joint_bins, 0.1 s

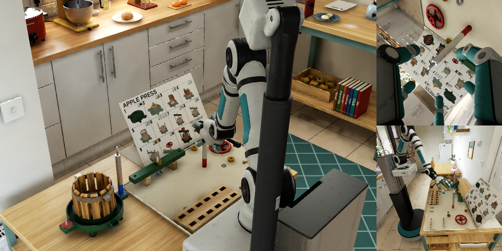R joints 34 35 120 0 -30 -90, 592 -362 217, 67 -46 -58, 57 82 0, 103, tips 0 -64 147, 54 -17 147, 34 47 147, -34 46 147, -53 -18 147. Torso joints 864. Base. Camera -493 864 1251, 60 -61 -52, -72 -70 0

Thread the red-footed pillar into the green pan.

128 125 119 127 155 129 137 128 130 128 126 129 128 126 126 128 130 126 128 131 129 128 128 128 128 128
